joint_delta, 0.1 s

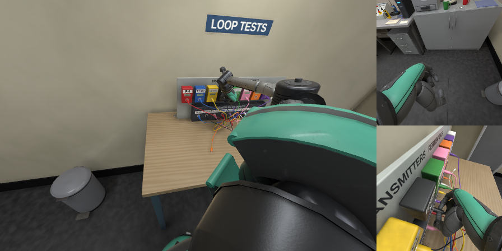R joints 99 92 -106 66 -123 71 -53, 340 -809 167, 39 -20 -90, -69 -71 -14, 1, tips 17 35 106, 19 56 108, 7 45 62, -10 43 55, -22 42 51. L joints 55 99 -64 129 51 -69 129, 423 416 176, 37 -26 -89, -25 -95 17, 10, tips 18 -29 106, 18 -65 108, 6 -44 74, -10 -41 66, -22 -39 60. Torso joints 293. Base. Head -52 37. Camera 87 -68 559, 45 -63 -64, -78 -62 6

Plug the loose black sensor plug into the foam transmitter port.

R497486499478507494493499t501507497i501493496m500500500r500500500l500500500 L500498500499500498500501t500500501i500500500m500501500r500500499l500500500 B500500500 E501500
